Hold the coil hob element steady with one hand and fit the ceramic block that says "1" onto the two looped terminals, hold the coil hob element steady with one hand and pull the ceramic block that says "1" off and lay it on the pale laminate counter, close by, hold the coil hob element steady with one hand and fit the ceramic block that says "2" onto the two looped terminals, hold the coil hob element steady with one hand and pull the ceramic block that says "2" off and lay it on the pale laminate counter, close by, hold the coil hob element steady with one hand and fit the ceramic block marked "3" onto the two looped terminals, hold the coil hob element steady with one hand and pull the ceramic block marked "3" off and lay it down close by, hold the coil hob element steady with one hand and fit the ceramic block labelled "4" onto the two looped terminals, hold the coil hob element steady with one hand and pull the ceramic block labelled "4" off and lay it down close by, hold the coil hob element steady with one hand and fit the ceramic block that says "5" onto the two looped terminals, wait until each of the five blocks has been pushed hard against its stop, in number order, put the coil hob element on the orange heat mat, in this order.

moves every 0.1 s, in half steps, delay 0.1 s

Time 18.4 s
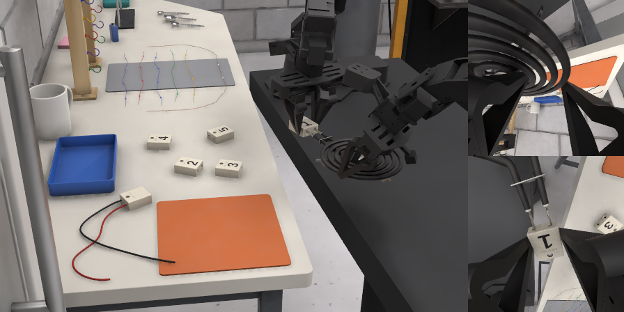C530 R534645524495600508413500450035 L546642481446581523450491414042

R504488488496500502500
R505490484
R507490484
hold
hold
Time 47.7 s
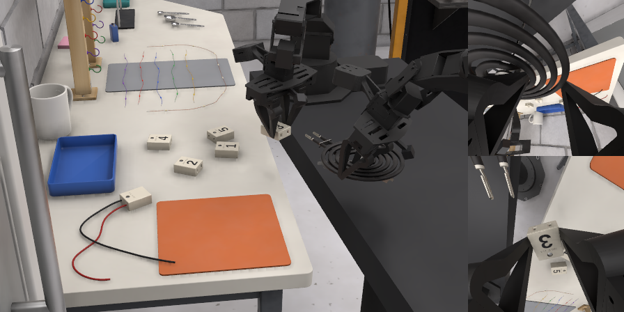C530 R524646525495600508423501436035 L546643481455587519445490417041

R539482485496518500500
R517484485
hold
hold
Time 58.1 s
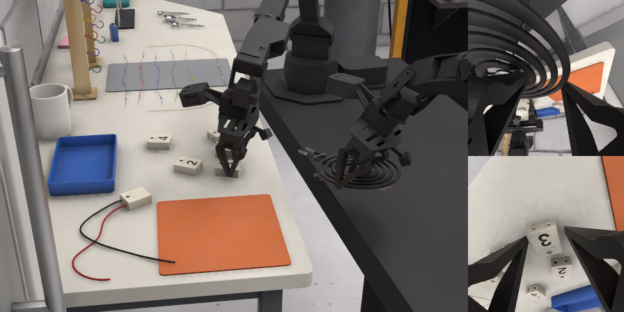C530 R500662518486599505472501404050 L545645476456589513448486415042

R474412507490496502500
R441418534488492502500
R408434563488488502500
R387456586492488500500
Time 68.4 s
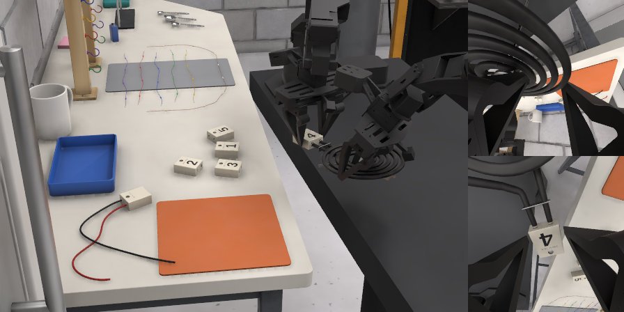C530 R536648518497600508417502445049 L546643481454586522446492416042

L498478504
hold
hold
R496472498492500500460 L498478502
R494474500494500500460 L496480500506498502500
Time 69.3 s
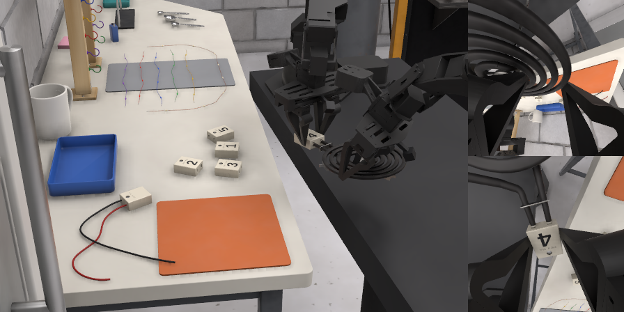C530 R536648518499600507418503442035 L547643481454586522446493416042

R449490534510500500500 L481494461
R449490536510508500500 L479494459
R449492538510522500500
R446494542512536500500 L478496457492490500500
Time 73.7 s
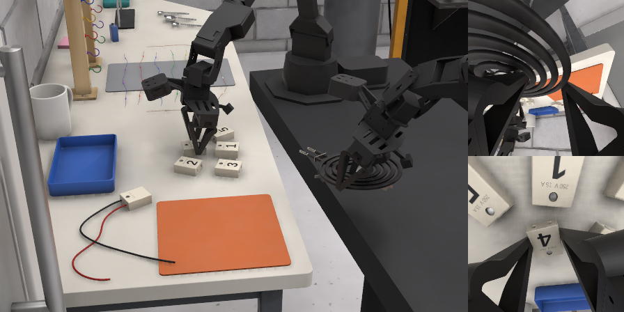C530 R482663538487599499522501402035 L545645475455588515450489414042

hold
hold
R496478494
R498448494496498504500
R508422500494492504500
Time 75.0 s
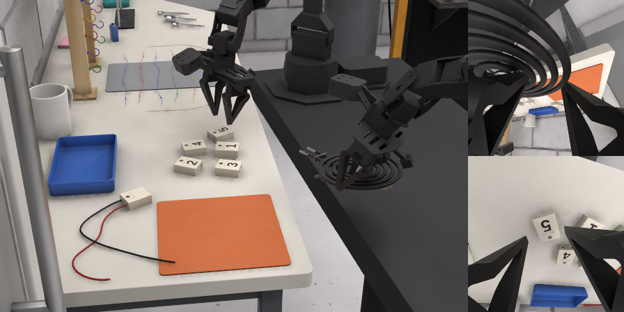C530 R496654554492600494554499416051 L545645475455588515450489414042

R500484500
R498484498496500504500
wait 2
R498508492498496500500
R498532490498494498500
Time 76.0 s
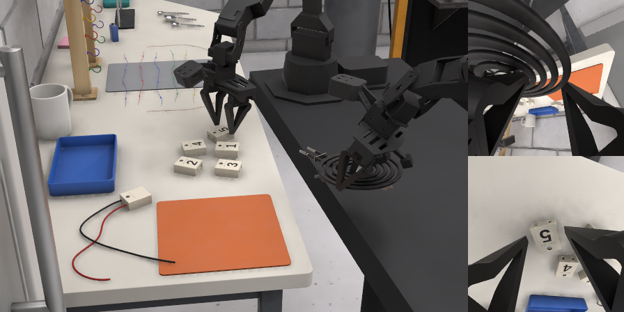C530 R496660553494600495556499417051 L545645475455588515450489414042

hold
R496506500
hold
hold
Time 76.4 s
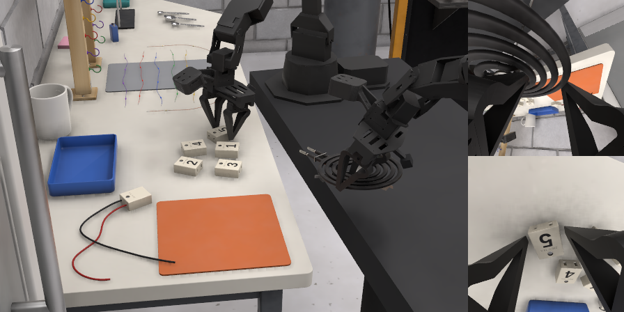C530 R496663553494600495556499417051 L545645475455588515450489414042

hold
R498498498498498502460 L503472520514502506500
R498492498498498502460 L507466534520504509500
R496462494496500502466 L509464540522506511500
R496426488494502504500 L509464534520506509500
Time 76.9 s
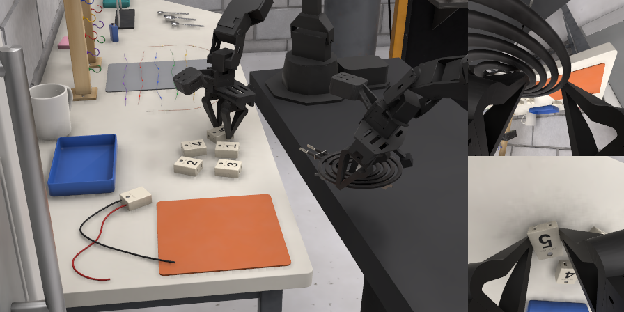C530 R496663553494600495556499417034 L545645477454587517450490414042

R503398476494516506500 L503468522
R515390463492534506500
R536418453496556504500
R552450448498570502500 L498474508508500504500
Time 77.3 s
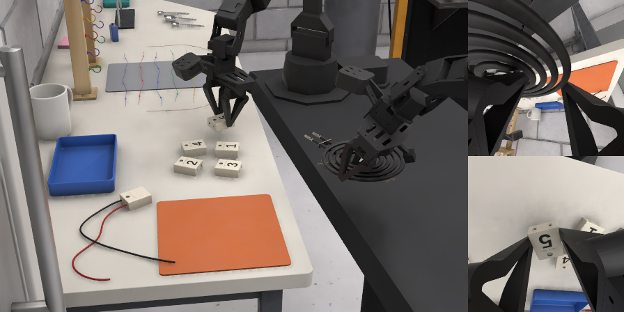C530 R497654552494600496548499413035 L546643481452585523448494415042

R560468442498580502500
R564474440498582502500
R564478440498584500500
R564476440498584500500
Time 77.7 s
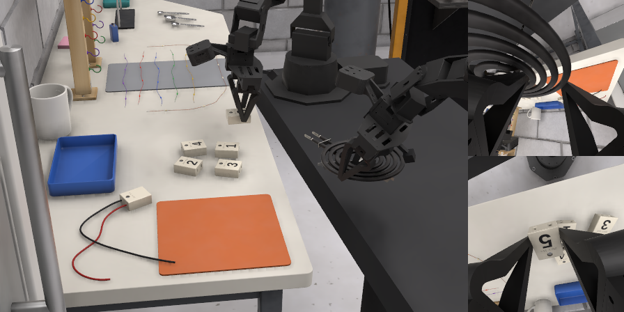C530 R507649545493600499505499400035 L546643481452585523448493415042

R564476440498584500500
R564476438498584500500
R566476436498584498500
R566474436498582498500
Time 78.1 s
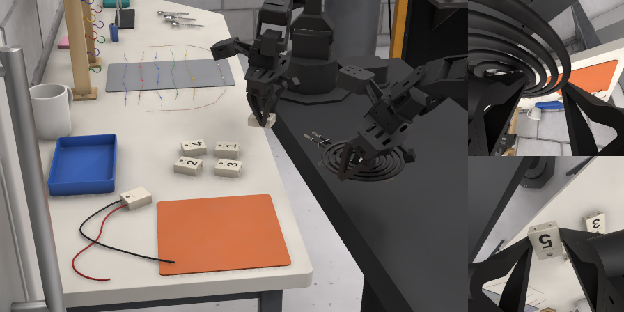C530 R519647535494600504449500414035 L546643481452585523448493415042

R562476438498572498500
R556480442498558500500
R542482449496536500500
R529484459496518500500
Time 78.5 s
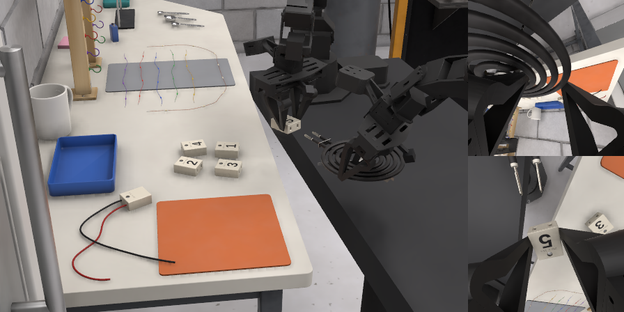C530 R527645527497600506421501439035 L546643481452585523448493415042

hold
R507486482
hold
hold
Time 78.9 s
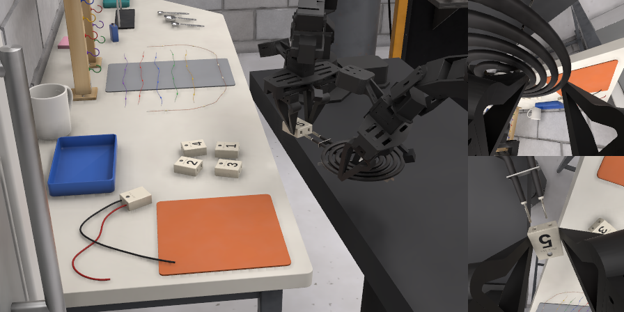C530 R531645523498600506417501445035 L546643481452585523448493415042

hold
R506488488498500498500
R510490486500500498500
R513490482500500498500
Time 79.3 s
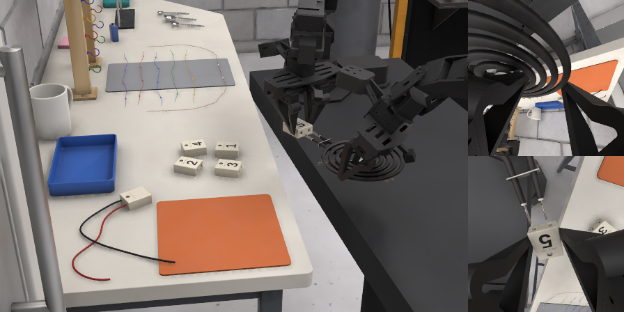C530 R532645523498600507416502445035 L546643481452585523448493415042

R513488482
R513488480
R511488482
hold
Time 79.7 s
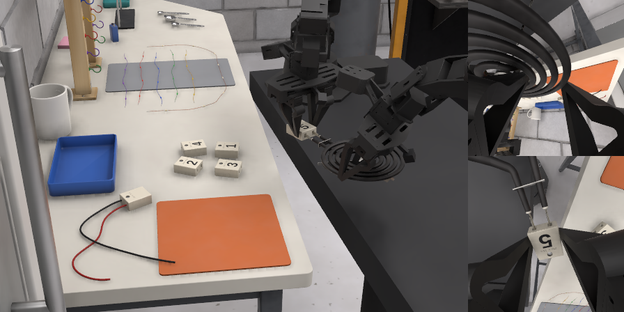C530 R533645521499600508416503445035 L546643481452585523448493415042

hold
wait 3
R506486486 L500474510
R513486480494498502500 L501472514510502504500
R525484471492496502500 L503468520512502504500
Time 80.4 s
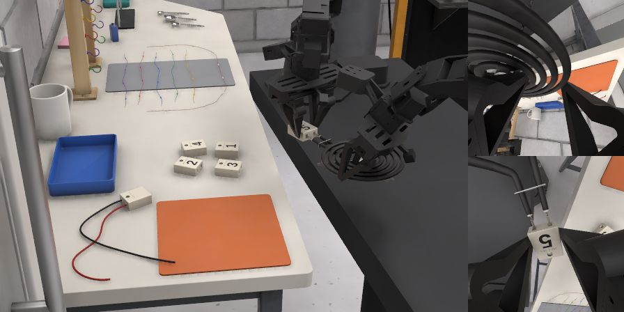C530 R533645521499600508416504445035 L546643481452585523448493415042

R539482459488492500500 L505464528514504504500
R554478452486482499500 L507460536516506505500
R562476448484474499500 L508456542518508507500
R566472448482468497500 L508452546520510507500
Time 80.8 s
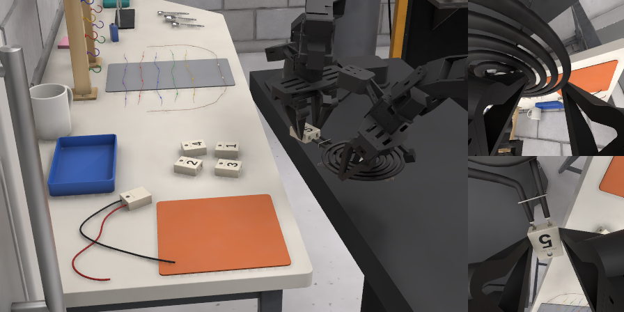C530 R534645519498600508417503444035 L546643481452585523448494415042

R570470446480468497500 L510450548
R572468449 L510450550
R574468451480484497500
R578468453480504495500
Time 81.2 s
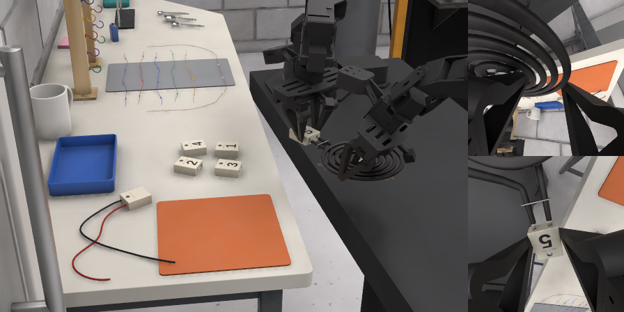C530 R534646518497600508421502439035 L546643480452585523449494414042

R580468455480522493500
R578470459482526493500
R570470458482514493500
R566470456480488495500
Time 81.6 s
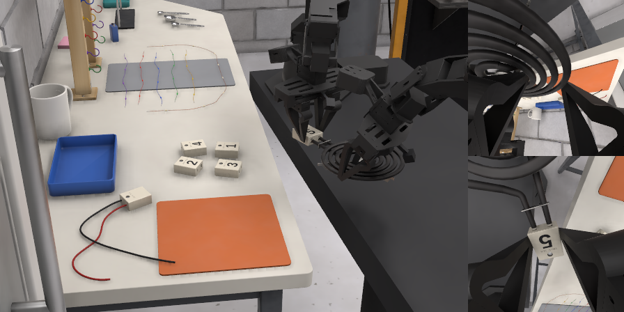C530 R536646518497600508416502446035 L546643481452585523447493416042

R558470454480462497500
R556470454480456497500
R558468454
R566468454480480495500 L510448550522510507500
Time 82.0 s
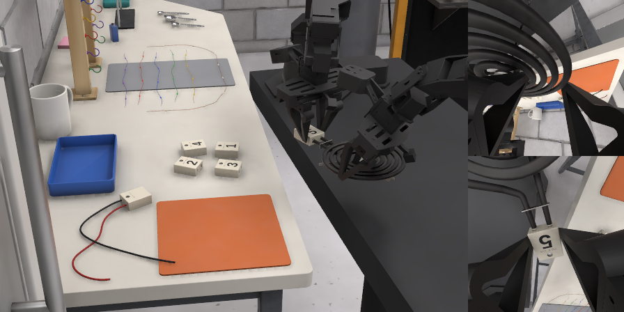C530 R536646518497600508418502442035 L547643481452585523447494415042

R572468455478492495500 L510446550
R574466455478494493500 L510446552
R572468455480494493500 L510448550
R555472462482496495500 L506452542518508507500
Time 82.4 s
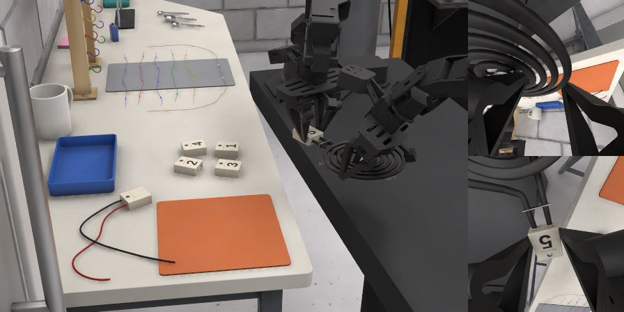C530 R536646518497600508418502443035 L547643481452585523448494415042

R537478469486498496500 L503460530516506507500
R517482477492502498500 L499468518512502504500
R499488486494506498500 L498474506508500504500
R492488490496506498500 L496476504508498504500
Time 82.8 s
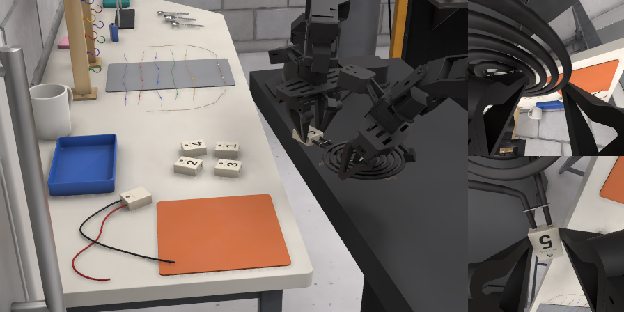C530 R536646517497600509418502443035 L546643481452585523447494415042

R490488492 L496476502506498502500
R490488492496506500500
L498478502506498502500
hold
hold
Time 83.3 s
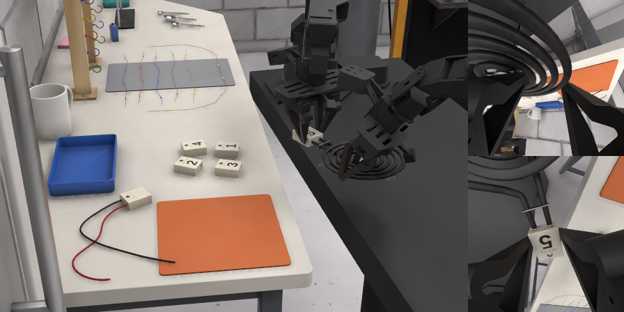C530 R535646517498600509418503444035 L546643481452585523448493415042

R490486494496506500516
hold
hold
hold
R500482492
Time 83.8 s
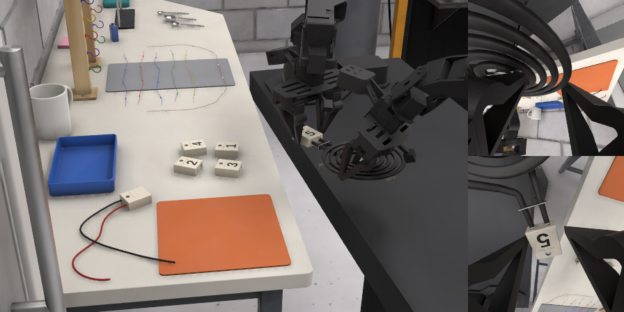C530 R534646517498600509416503445051 L546643481452585523448493415042

R504454490494498502500
R508422490492496502500
R506394500490496502500
R499376518 L492478504
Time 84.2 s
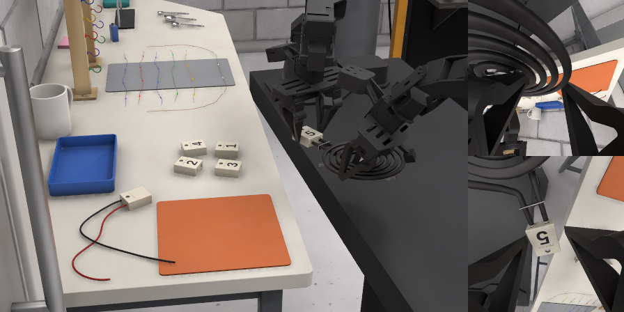C530 R535643517498600510417504445051 L546643481452585523448493415042

R488374546490498502500 L468488497506506502500
R481386569494498502500 L436498490504512502500
R477402579 L395498482506518504500
R479420577 L363496479510520504500
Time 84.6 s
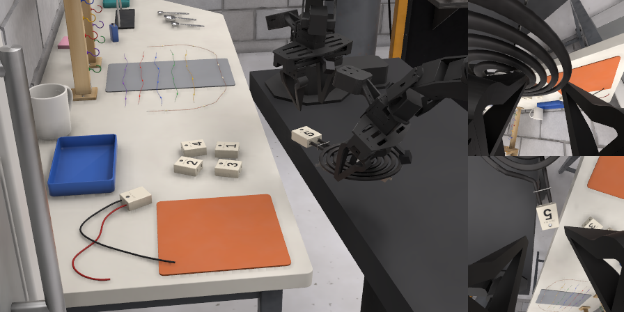C530 R534629522498600508418503443051 L543643480453585525444493418042

R486438560 L345490476512522506500
R493452540 L337486476514522506500
L337486476514520506500
R497474514496500502500 L341488476514520504500
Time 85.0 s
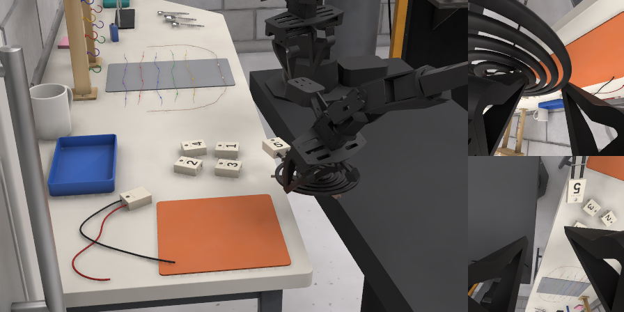C530 R532620533498600508418503443051 L519646474457584533429491430042

L341486478516520505500
L345484478516520505500
R498480506 L357490477514518503500
L375502479512514502500
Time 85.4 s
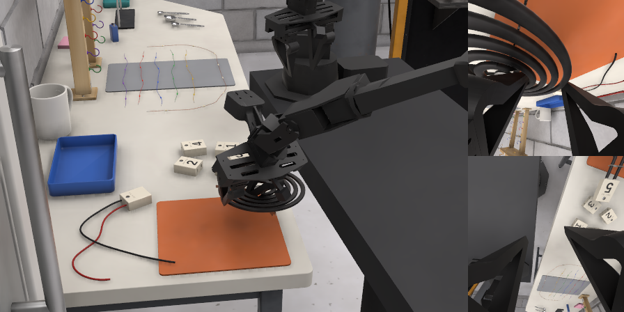C530 R532620533498600509418503443051 L498648470461582541420491441042

L414518487510508502500
L450532496508502500500
L478530505
L486522509
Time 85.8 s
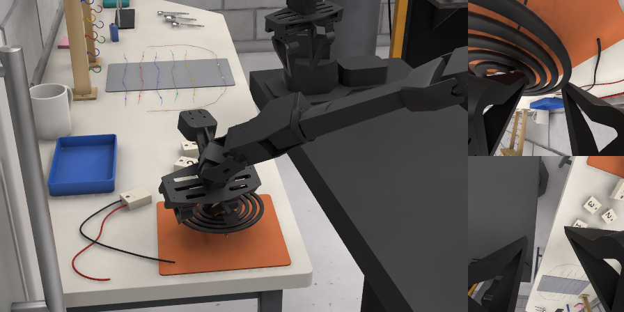C530 R532620533498600509418503443051 L483654465465582546415493447042

L488510508
L490504504
L492502502
L492500502
